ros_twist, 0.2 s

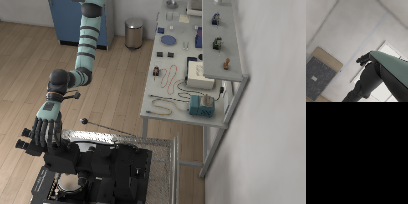R 760 -11 648, 51 -2 -86, 86 -3 51, 96, tips 16 -13 123, 26 106 124, 5 106 125, -16 106 122, -39 100 104. Base. Camera 1340 357 1548, -67 1 -75, -6 100 6

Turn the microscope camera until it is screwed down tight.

twist: {linear: {x: 0.104, y: -0.193, z: -0.002}, angular: {x: -0.01, y: 0.00, z: -0.25}}
gripper: {position: 0.096}
thumb: {thumb_x: 0.000, thumb_y: 0.000, thumb_z: 0.000}
index: {index_x: 0.000, index_y: 0.000, index_z: 0.000}
middle: {middle_x: 0.000, middle_y: 0.000, middle_z: 0.000}
ring: {ring_x: 0.000, ring_y: 0.000, ring_z: 0.000}
little: {little_x: 0.000, little_y: 0.000, little_z: 0.000}
cmd_vel: {linear: {x: 0.000, y: 0.000}, angular: {z: 0.00}}
